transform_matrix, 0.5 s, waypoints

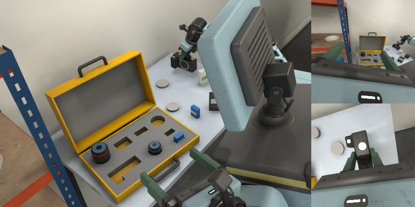R 591 -598 118, 40 -10 -91, -22 -98 1, 42. L 178 299 489, 91 -40 -9, -41 -90 -17, 110. Base. Camera -10 612 961, 42 -63 -65, -87 -49 -8
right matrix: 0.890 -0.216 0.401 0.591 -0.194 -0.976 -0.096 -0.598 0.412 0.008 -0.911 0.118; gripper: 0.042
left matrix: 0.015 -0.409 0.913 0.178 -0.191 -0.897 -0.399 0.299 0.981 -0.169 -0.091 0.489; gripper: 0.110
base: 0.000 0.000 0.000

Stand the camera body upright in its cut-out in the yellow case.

right matrix: 0.911 -0.024 0.411 0.564 -0.020 -1.000 -0.012 -0.508 0.411 0.003 -0.912 0.169; gripper: 0.032
left matrix: 0.016 -0.409 0.912 0.177 -0.191 -0.897 -0.399 0.299 0.981 -0.168 -0.092 0.488
